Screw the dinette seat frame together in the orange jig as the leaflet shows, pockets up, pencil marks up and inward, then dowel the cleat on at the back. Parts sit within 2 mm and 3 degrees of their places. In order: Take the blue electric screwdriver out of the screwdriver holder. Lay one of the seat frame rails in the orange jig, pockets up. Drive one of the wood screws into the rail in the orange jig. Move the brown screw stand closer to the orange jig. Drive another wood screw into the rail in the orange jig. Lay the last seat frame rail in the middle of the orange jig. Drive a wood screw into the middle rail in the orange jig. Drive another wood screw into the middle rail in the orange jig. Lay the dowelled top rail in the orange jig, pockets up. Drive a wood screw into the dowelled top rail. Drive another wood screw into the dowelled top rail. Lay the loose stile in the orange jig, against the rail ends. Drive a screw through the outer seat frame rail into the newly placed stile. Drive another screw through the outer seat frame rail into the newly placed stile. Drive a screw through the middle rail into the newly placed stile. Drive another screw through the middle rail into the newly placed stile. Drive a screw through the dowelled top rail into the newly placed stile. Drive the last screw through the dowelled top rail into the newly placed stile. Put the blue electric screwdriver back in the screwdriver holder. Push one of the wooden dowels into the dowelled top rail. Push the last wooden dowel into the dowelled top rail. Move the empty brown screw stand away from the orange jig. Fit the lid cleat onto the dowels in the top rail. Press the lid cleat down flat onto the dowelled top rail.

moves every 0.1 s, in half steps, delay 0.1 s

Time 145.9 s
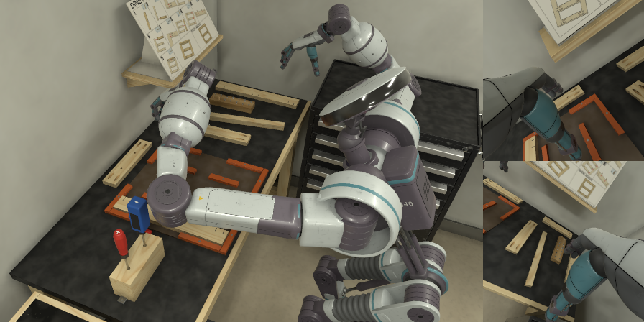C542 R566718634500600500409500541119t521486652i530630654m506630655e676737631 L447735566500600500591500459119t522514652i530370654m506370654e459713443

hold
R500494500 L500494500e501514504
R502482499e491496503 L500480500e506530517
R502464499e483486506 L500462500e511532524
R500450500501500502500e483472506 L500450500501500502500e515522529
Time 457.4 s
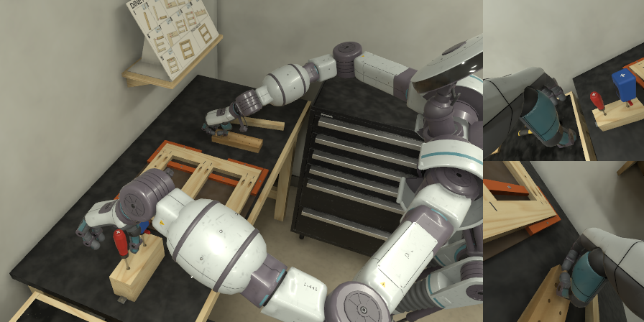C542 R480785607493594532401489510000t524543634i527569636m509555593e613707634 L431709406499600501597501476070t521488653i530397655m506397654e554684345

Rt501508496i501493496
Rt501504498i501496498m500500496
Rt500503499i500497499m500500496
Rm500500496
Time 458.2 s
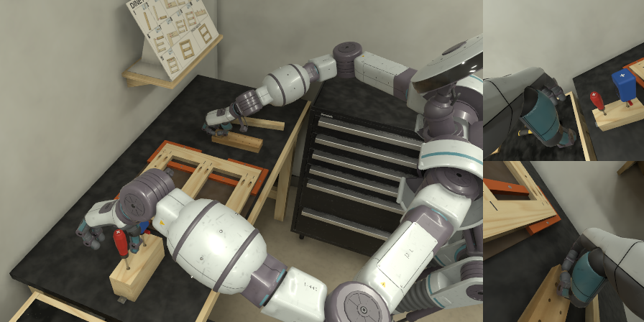C542 R481785607493594532401489510000t524544633i527568635m509554583e613707634 L431709406499600501597501476070t521488653i530397655m506397654e554684345

hold
R501502502
hold
hold
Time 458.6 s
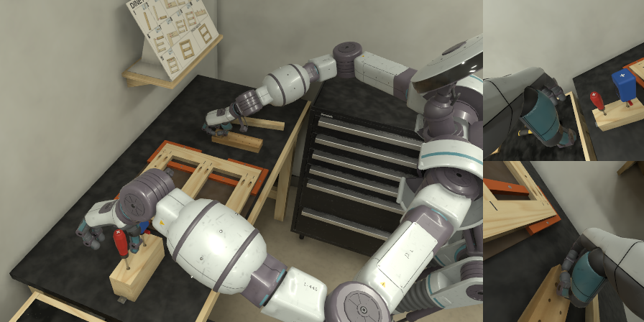C542 R481785607493594532401489510000t524544633i527568635m509554580e613707634 L431709406499600501597501476070t521488653i530397655m506397654e554684345

Rm500501499
hold
R500490500
R500468500t501504498i501496498
R497448499i501497499
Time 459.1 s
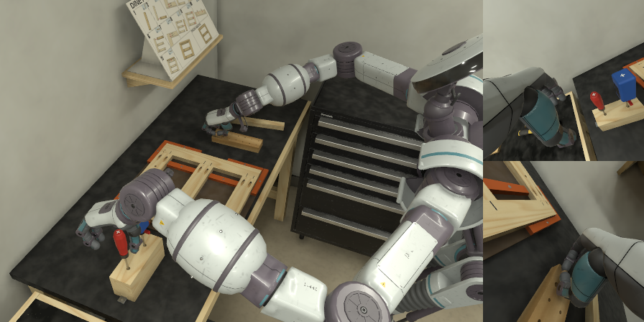C542 R481783607493594532401489510000t524544633i527568635m509555579e613706635 L431709406499600501597501476070t521488653i530397655m506397654e554684345

R499440496t501503499e501468504
R493448486i500497499e490470497
R478462470e476482487
R463482445501498497500e454496472
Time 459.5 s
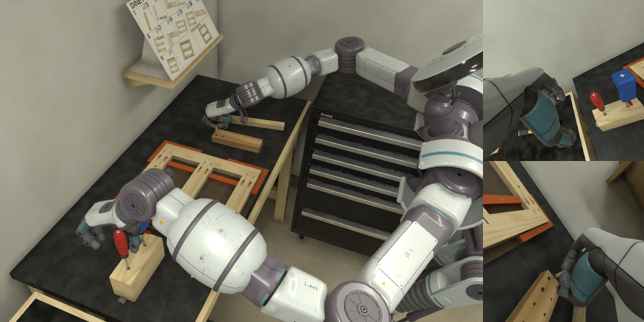C542 R480773605493594532401489510000t524544633i528568635m509555579e612701634 L431709406499600501597501476070t521488653i530397655m506397654e554684345

R447492424e434498458
R436500404e420502444
R430506394e414508433
R426504391e413508423
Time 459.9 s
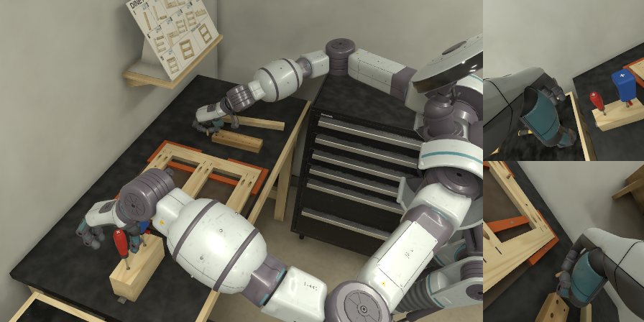C542 R467772585493594532401490509000t524544633i527568635m509555579e596701623 L431709406499600501597501476070t521488653i530397655m506397654e554684345

R426506391t501505498i501496498e414510416
R427504392i501495497e419510412
R427506392501500502500t501506497i501494497e424512408
R432508399t501507497e431510408
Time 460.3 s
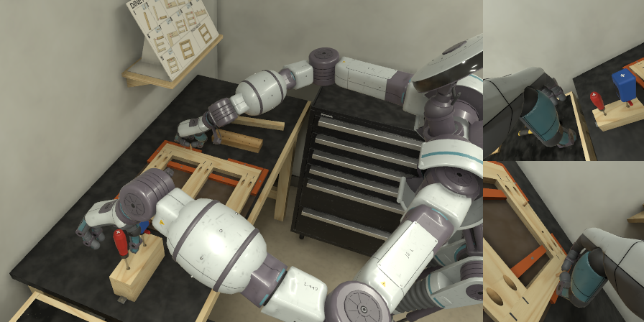C542 R452773563494595532401490510000t524545633i527567635m509555579e579704604 L431709406499600501597501476070t521488653i530397655m506397654e554684345

R441510413i501493496e442510415
R457512435m500501499e459512434
R475518460t501508496i501492496e476514458
R488516483t501508497
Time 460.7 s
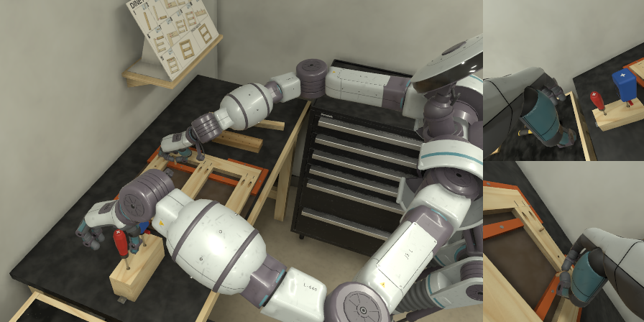C542 R443775548494594532401490510000t524545633i528567635m509556579e569706589 L431709405499600501597501476070t521488653i530397655m506397654e554684345

R497510497t501506498i501495498
Rt501504499i501497499
hold
Rm500499501
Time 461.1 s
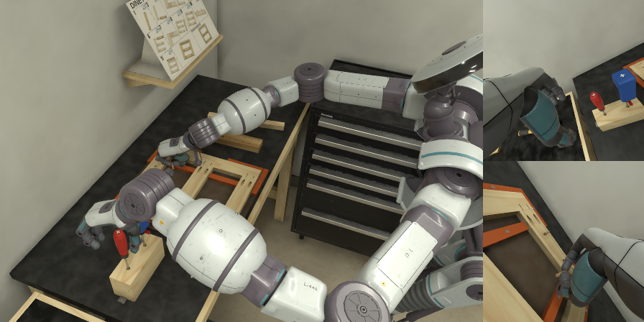C542 R442777547493594532401489510000t524545633i528567636m509556578e569707588 L431709406499600501597501476070t521488653i530397655m506397654e554684345

R487502505499500503500
R468502516
R450504527499500503500
R437502531499500503500t501505498i500496498e480504456
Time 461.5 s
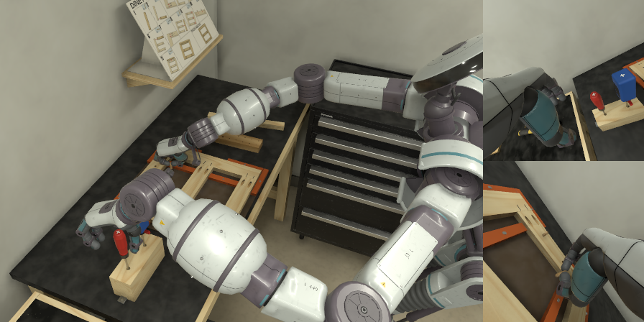C542 R436777550492594532401488510000t524545633i528567636m509555579e567708585 L431709406499600501597501476070t521488653i530397655m506397654e554684345

R436504529498500505500t501506497i500495497e476504451
R444504527i501494497
R461512521499500504500t501507497m500501499
R477520513t501508496i501493496
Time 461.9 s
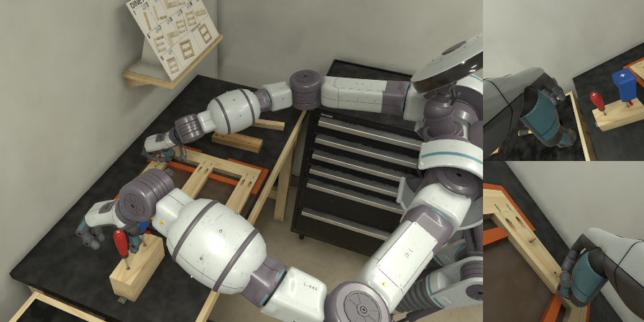C542 R425778555491595530401487510000t524545633i528567636m509555579e563709575 L431709406499600501597501476070t521488653i530397655m506397654e554684345

R489524506
R495518504t501507497i501494497
R498510501t501504498i501496498
R500506500i500497499
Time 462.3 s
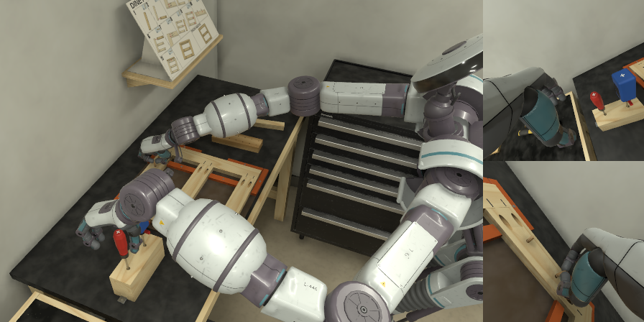C542 R423782556490595531401486510000t524545633i528567635m509556578e563712572 L431709406499600501597501476070t521488653i530397655m506397654e554684345

R502508499m500499501
R500512500
Ri501496498
R499508498t501505498
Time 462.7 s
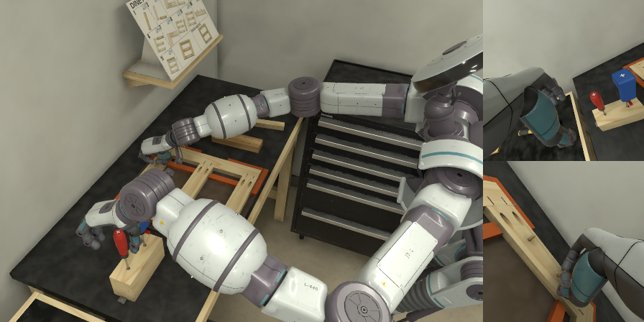C542 R423783556490595531402486510000t524545633i527567636m509555579e563712572 L431709406499600501597501476070t521488653i530397655m506397654e554684345

Rt502506498i501495497
Rt502507498i501494497m500501499
R498506501t502508497i501493496
R498508501t503512495i502489494m500500501
R498514501t503517492i503485491m500500501
R497520499
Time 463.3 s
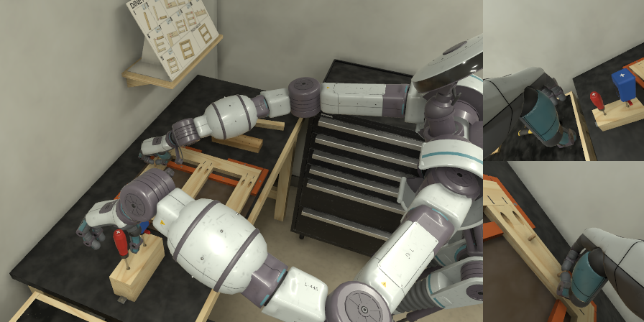C542 R423784556490595531402486510000t523545632i528567635m509556580e563713572 L431709405499600501597501476070t521488653i530397655m506397654e554684345

R497524499m500500499
R498528501t504517492
R498534501
R498536501
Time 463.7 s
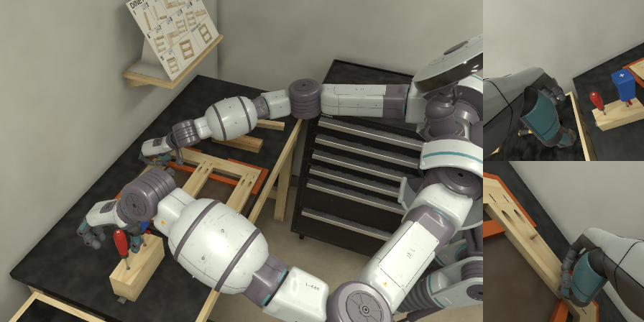C542 R424786556489595530402486510000t523545632i528567635m509556579e563714571 L432709405499600501597501476070t521488653i530397655m506397654e554684345

R496538501
R496536501
hold
hold
hold
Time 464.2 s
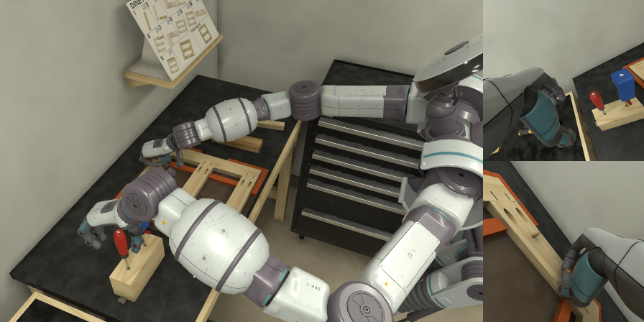C542 R424787556489595530402485510000t522545631i528567635m509556579e563715571 L432709405499600501597501476070t521488653i530397655m506397654e554684345

R496518501t502508497i501492496
R496504501t500501500i500499500e499490503
R496498501t500499500i500501500
R498496501t500499500
Ri500502500
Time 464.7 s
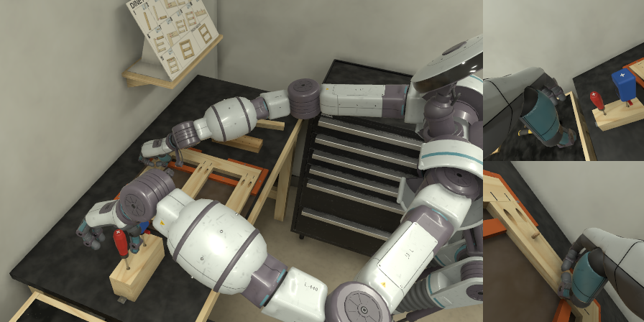C542 R423786556489595531402486510000t522543632i528567635m509556579e563713572 L431709405499600501597501476070t521488653i530397655m506397654e554684345

R500496500t500500499i500502500
R500494500t500496499i499505500m500500501
R500484500t501491500i498509500m500499506
R500454500t502492501i498508500m500498509
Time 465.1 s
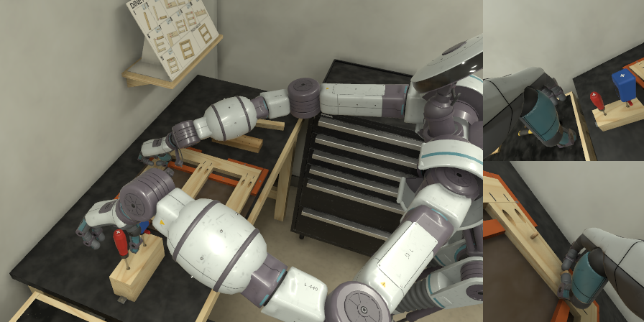C542 R423784556490595531402486510005t522539631i527573635m509555580e563712572 L431709406499600501597501476070t521488653i530397655m506397654e554684345

R500422500t502496502m500498509
R500420500t501501501m500500507
R502446499t501503501m500501505e499468509
R500474500t500502500
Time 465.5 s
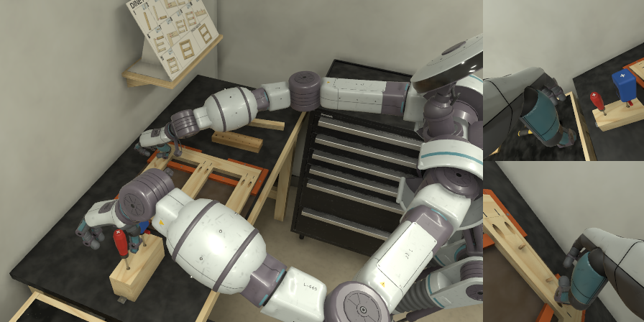C542 R423770556489595531402486510009t524536633i526578635m509554591e563705576 L431709406499600501597501476070t521488653i530397655m506397654e554684345

Ri500501500m500500502
hold
hold
Ri500500501
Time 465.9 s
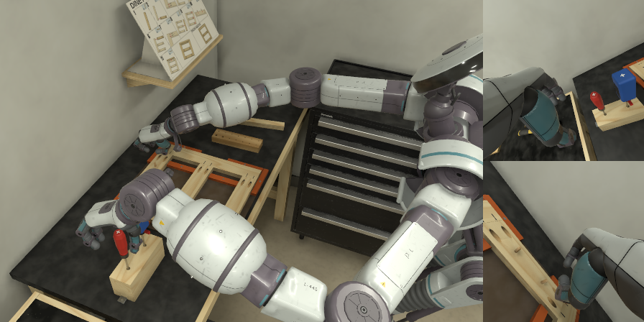C542 R423769556490595531402486510009t524538633i526579635m509554592e563704576 L431709406499600501597501476070t521488653i530397655m506397654e554684345

Rt500496505i499505507m499500505
Rt500483516i499521518m498504525
Rt500467520i500539518m497529550
Rt500461514i503539510m498567554
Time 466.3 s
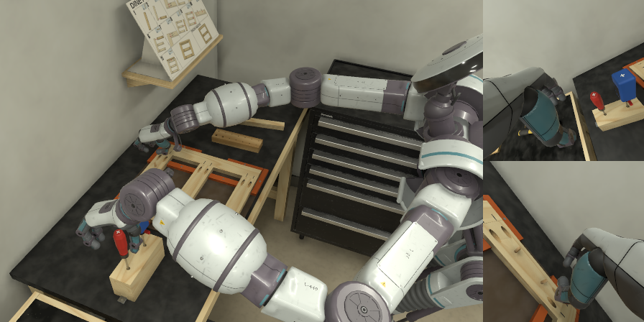C542 R423769556490595531402486510039t524521648i525601653m507559620e563704576 L431709406499600501597501476070t521488653i530397655m506397654e554684345

Rt499470504i502525501m499563535
Rt498481499i504509500m500545512
Rt498490498i503506499m500521500
Rt498494499
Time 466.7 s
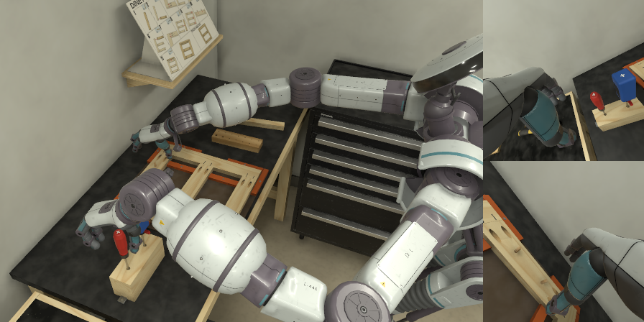C542 R423769556490595531402486510114t523490653i528626654m506623655e563704576 L431709406499600501597501476070t521488653i530397655m506397654e554684345

hold
R505498502500502500500t500506501i500496501m500497500
R521486511497510499500t500511501i500491501m500493500
R542472523496522499500t500512501i500489501m500490500
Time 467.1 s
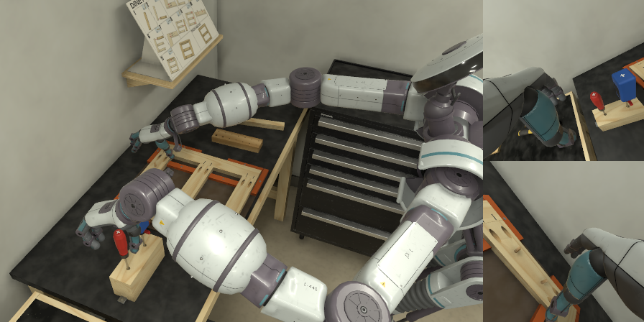C542 R425768557491595531402486513113t522493653i530625655m506626654e564704578 L431709405499600501597501476070t521488653i530397655m506397654e554684345

R564458536491534499500t500511500i500490500m500489500
R582452545489542500500t500510500i500490500m500489500
R591448552489548498500t500511500i500490500m500489500e536468570
R594452553489552498500t500506500i500490500m500489500e535468562
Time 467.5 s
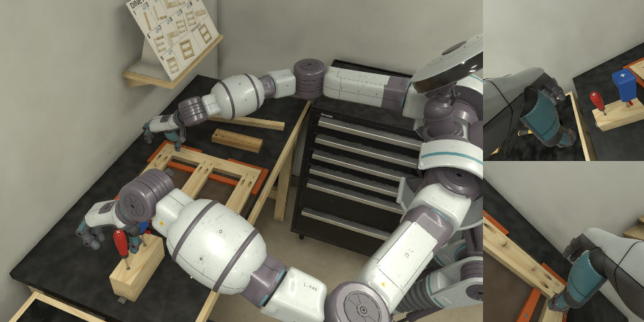C542 R441759566498597525409487540086t522506653i530611655m506613654e570699592 L431709406499600501597501476070t521488653i530397655m506397654e554684345

R592456554489552498500t500505500i500497500m500495500e535474555
R589466553489552498500t500503500i500496500m500495500e532484548
R587474553491552499500t500505500i500498500m500499500e531490544
R582482551491554499500t500499500i500501500e528496537
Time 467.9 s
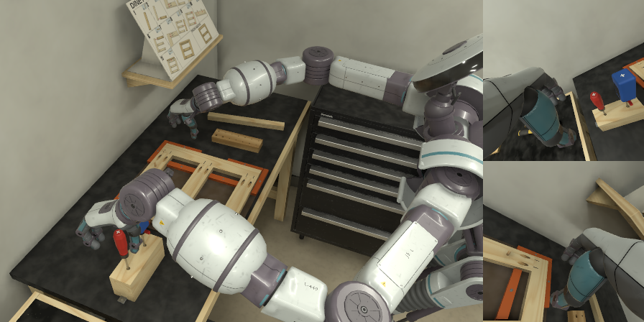C542 R457752575504598517427491568075t522511653i530606655m506606654e578695604 L431709405499600501597501476070t521488653i530397655m506397654e554684345

R578492551492554501500t500501500i500499500m500499500e527504533
R575502547494552500500t500499500e525510529
R572516546494552500500e524518525
R569522545494554502500e523522523
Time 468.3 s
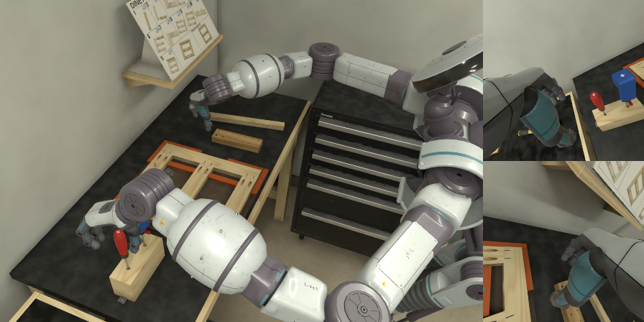C542 R473751585506599510457494590073t522512653i530604655m506605654e584698612 L431709406499600501597501476070t521488653i530397655m506397654e554684345

R567528544495554504500e523512523
R564534543495552504500e521498522
R562536541495552504500e521482522
R559540540497552503500e520478520
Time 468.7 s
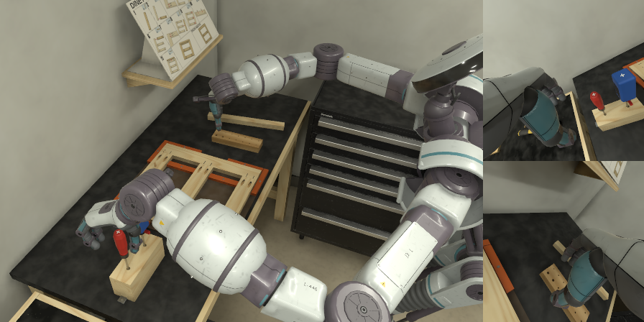C542 R488757595503600502499498600073t522511653i530604655m506605654e590698617 L431709406499600501597501476070t521488653i530397655m506397654e554684345

R553544536497548503500e517478517
R545550530497540503500e514478514
R534566524499530503500e506484506
R523572517498522501500e503504501
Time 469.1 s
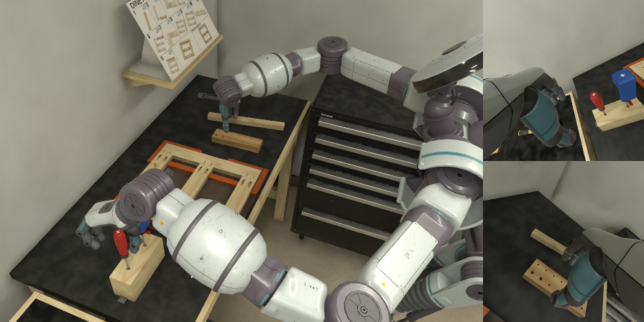C542 R496766601500600500525500597073t522511653i530604655m506605654e593694621 L431709406499600501597501476070t521488653i530397655m506397654e554684345

R512562509e499518498
R505546502e497522497
R500522500
R500506500
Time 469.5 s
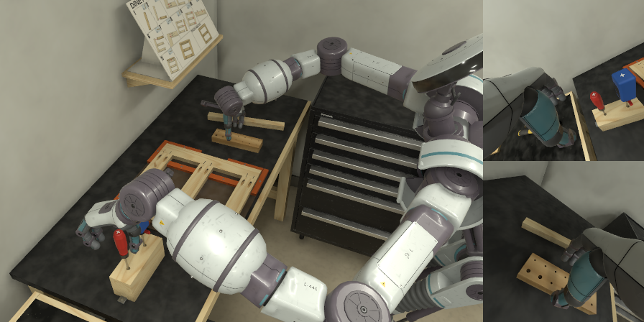C542 R499778603500600499532501595073t522511653i530604655m506605654e593697620 L431709406499600501597501476070t521488653i530397655m506397654e554684345

hold
hold
R500520500
R500538500
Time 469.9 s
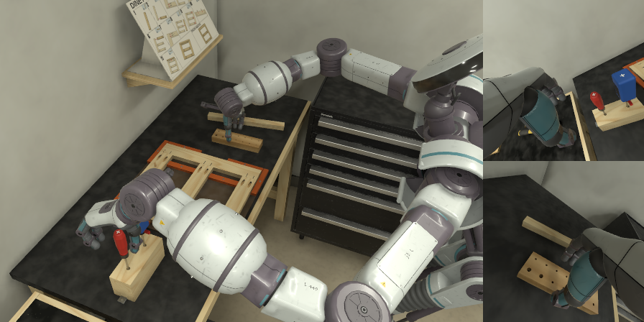C542 R499779603500600499532500595073t522511653i530604655m506605654e593698620 L431709406499600501597501476070t521488653i530397655m506397654e554684345

R500548500
R498540501
R500524500
hold
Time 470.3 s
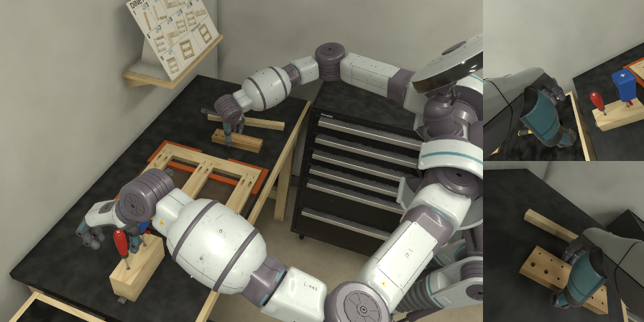C542 R499787603501600499532500595073t522511653i530604655m506605654e592703619 L431709406499600501597501476070t521488653i530397655m506397654e554684345

hold
hold
hold
Rt500503500i500497500m500497500
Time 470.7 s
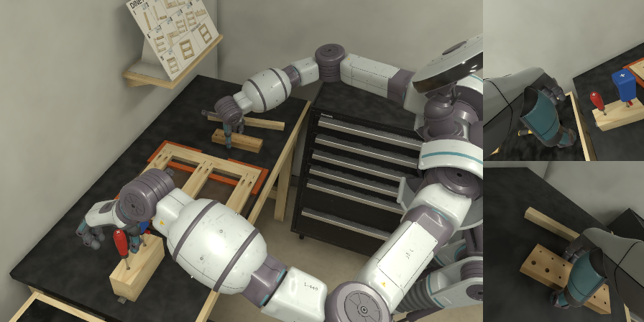C542 R499787603500600499532500595073t522511653i530604655m506605654e592703619 L431709406499600501597501476070t521488653i530397655m506397654e554684345

Rt500505500i500496500m500495500
Ri500496500m500495500
Rt500504500i500496500m500495500
Rt500504500i500495500m500495500
Rt500504500i500495500m500495500
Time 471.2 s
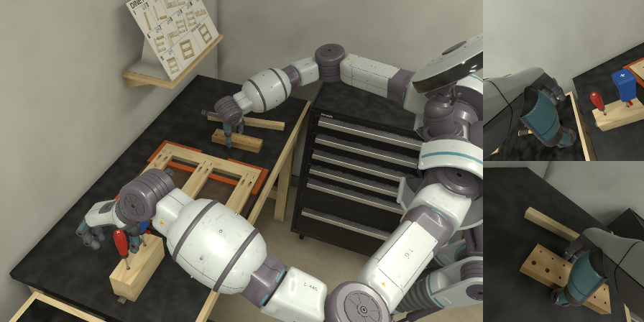C542 R499787603500600499532500595062t522517653i530599655m506599654e592703619 L431709406499600501597501476070t521488653i530397655m506397654e554684345

Rt500504500i500494500m500495500
Rt500499500i500498500m499500500
Rt500512499i500492499m500496499
R499500498t502526496i500484497m500492498
Rt503536492i500477495m501488497
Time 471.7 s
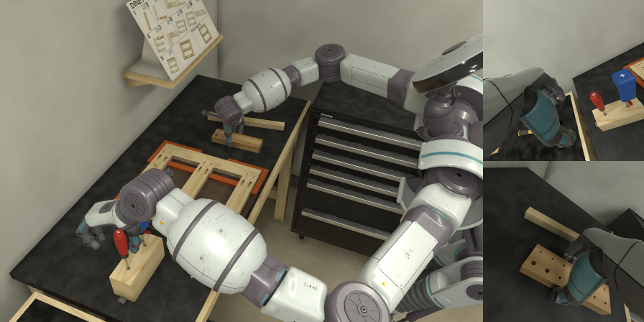C542 R499787603500600499532500595055t522519653i530595655m506595654e592703619 L431709406499600501597501476070t521488653i530397655m506397654e554684345

hold
Rt503536491i499475494m500486497
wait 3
R500476500e501482502
R500452500e502468506
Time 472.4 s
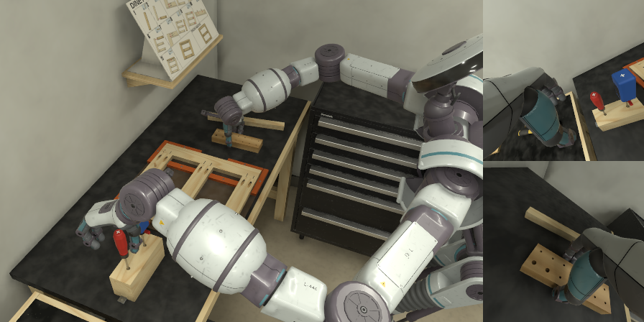C542 R499787603501600499532500595054t522521653i529594655m505595655e592702619 L431709406499600501597501476070t521488653i530397655m506397654e554684345

R500424500e505458509
R503418501e502448506
R502426510e501436504
R502448523501500497500e503448503
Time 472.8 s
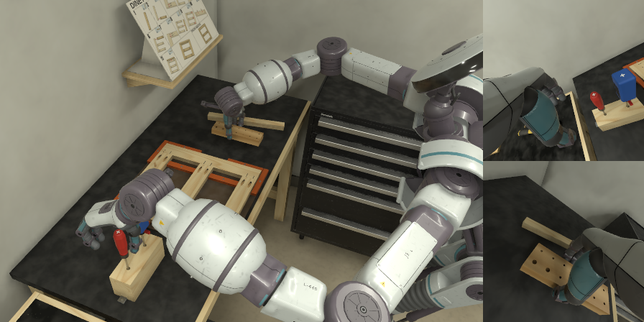C542 R499771603500600500532500595054t522520653i529594655m505595655e593691621 L431709406499600501597501476070t521488653i530397655m506397654e554684345

R504476547503498497500e513478512
R504488575506496498500e522490520
R510506603507494495500e527494522
R507506619509494497500e526492520
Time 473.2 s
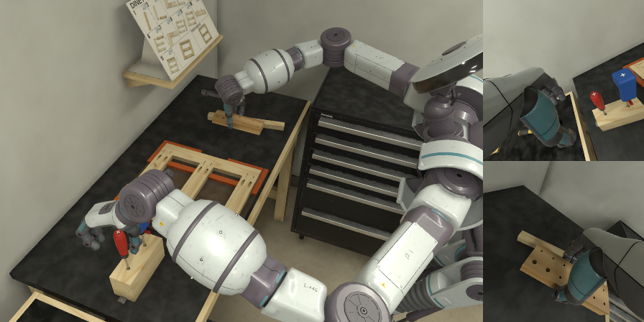C542 R499768615502600503530497595054t522520653i529594655m505595655e597687624 L431709405499600501597501476070t521488653i530397655m506397654e554684345

R511506626511498496500e526498520
R512504627512500498500e524502519
R510494628514500497500e518498515
R510486626514502497500t501536491e514496510
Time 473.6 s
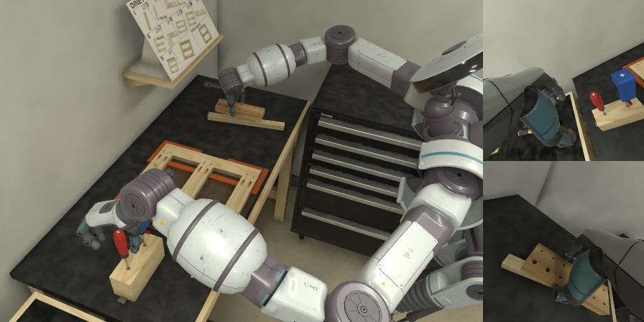C542 R501769642505599510528489595054t522520653i529594655m505594655e602687628 L431709406499600501597501476070t521488653i530397655m506397654e554684345

R507490614512504498500e506502504
R503492601512504498500e499504498
R495508574510504498500e488510490
R485522548e479522484
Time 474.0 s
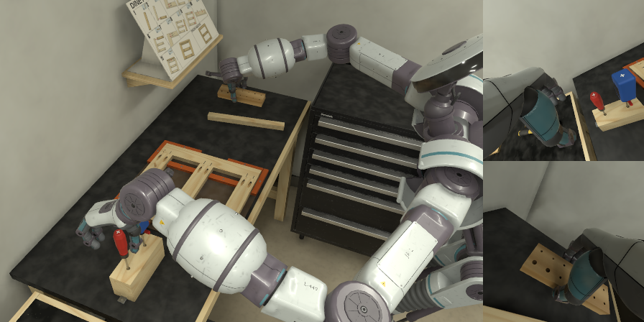C542 R502768666508598518530481593054t521520653i529594655m505595655e601688627 L431709406499600501597501476070t521488653i530397655m506397654e554684345

R475538526504500501500e474540480
R468544518503500501500
R463538515497500503500
R459524517491500505500
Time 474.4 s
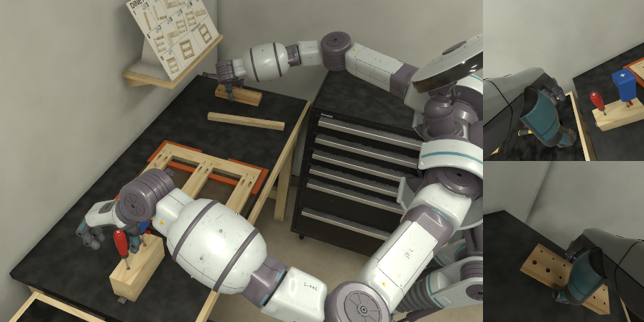C542 R496776671508598518531481593054t521520653i529594655m505595655e594696622 L431709406499600501597501476070t521488653i530397655m506397654e554684345

R469522513484500508500
R482530509478500510500
R492532507480500509500
R498530505484500508500
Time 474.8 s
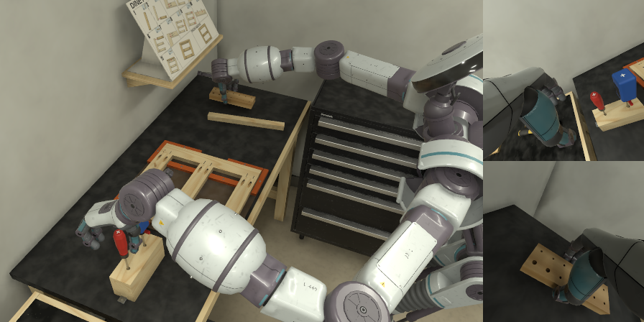C542 R491782673503600504532495595054t521520653i529594655m505595655e591701618 L431709406499600501597501476070t521488653i530397655m506397654e554684345

R498518501
R500504500496500501500
hold
hold
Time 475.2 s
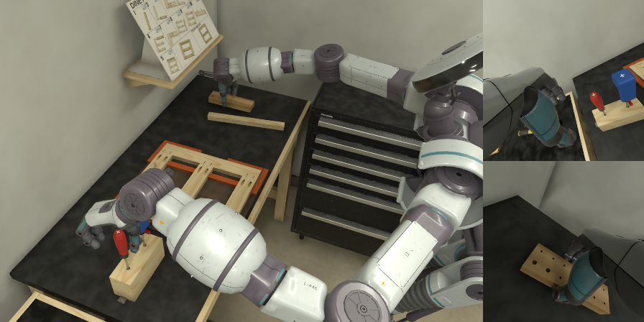C542 R491785673501600499532500595054t521520653i529594655m505595655e591702618 L431709406499600501597501476070t521488653i530397655m506397654e554684345

hold
hold
R500506500499500498500
R500512500499500496500
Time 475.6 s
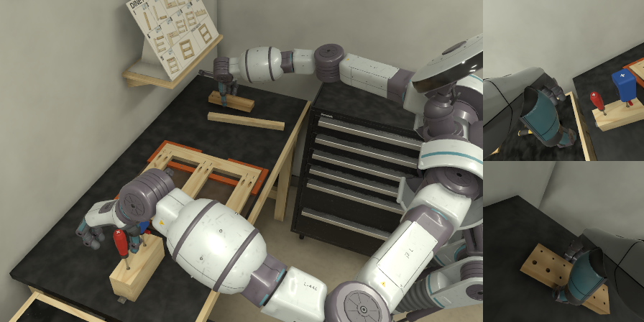C542 R491786673502600499532500595054t521520653i529594655m505595655e591703618 L431709406499600501597501476070t521488653i530397655m506397654e554684345

R499514498499500496500
R497510499499498496500
R498506501
R500502500
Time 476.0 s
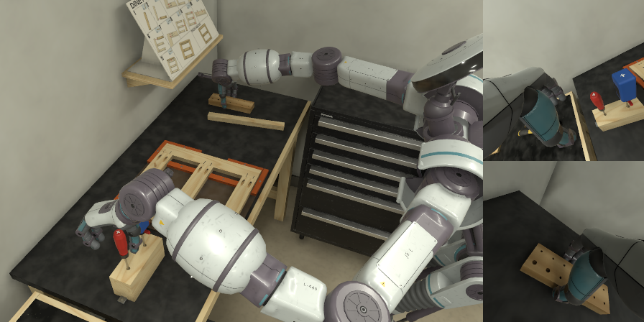C542 R491788673504600498531500595054t521520653i529594655m505595655e589705615 L431709406499600501597501476070t521488653i530397655m506397654e554684345

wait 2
Rt501527494i500481496m501490497
Rt500509499i500494499m500496499
R500502500t500499500i500501500m500501500
hold
Ri500501500m500501500
Rt500500499i500501500m500501500
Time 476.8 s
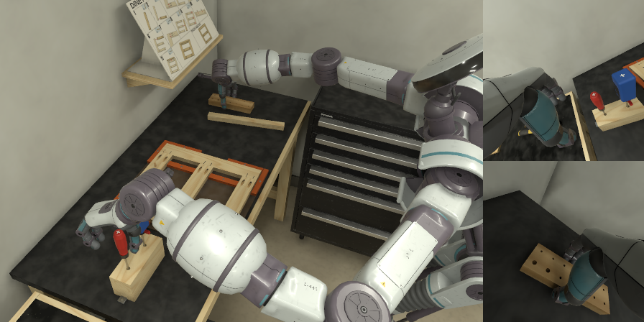C542 R491788673504600498531500595059t521518653i529597655m505597655e589705615 L431709406499600501597501476070t521488653i530397655m506397654e554684345

Rt500498500i500503500m500503500
Rt500494500i500507500m500507500
Rt500491500i500509500m500509500
Rt500495500i501508500m500505500
Ri501503500
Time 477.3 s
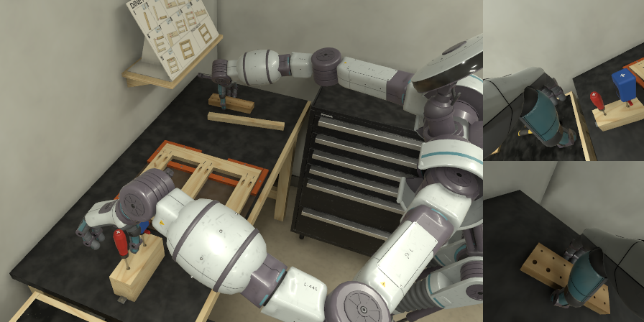C542 R491788673504600498531500595074t521510653i529605655m505605655e589705615 L431709406499600501597501476070t521488653i530397655m506397654e554684345

Rt500501500i500499500
Ri500498500
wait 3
R500496500
R500480500504500501500
R501462497511500500500e507470514
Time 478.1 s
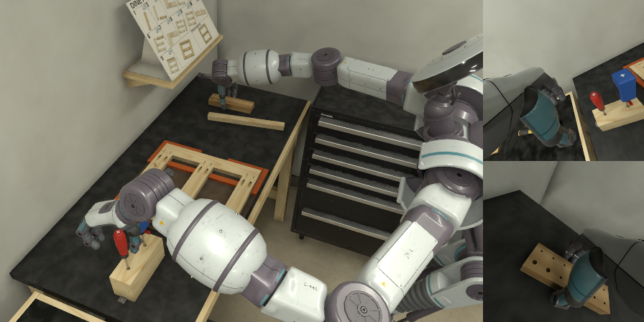C542 R491787673504600499531500595073t521511653i530604655m505605655e589704616 L431709406499600501597501476070t521488653i530397655m506397654e554684345

R504452494520500497500
R509456490524500496500
R524468483523500494500
R539474479519500493500
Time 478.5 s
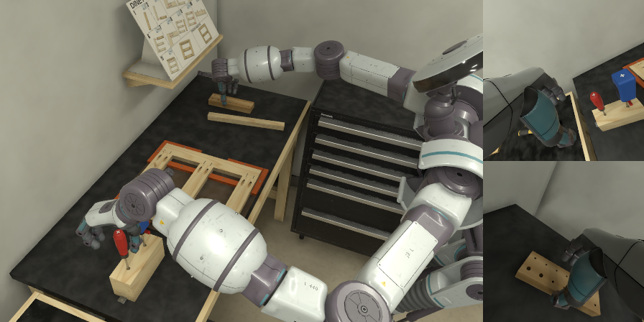C542 R493777672505599515531484594073t521511653i530604655m505604655e593697620 L431709405499600501597501476070t521488653i530397655m506397654e554684345

R544464480
R541450485501498497500e543458537
R531450485499490498500
R520464484497480499500
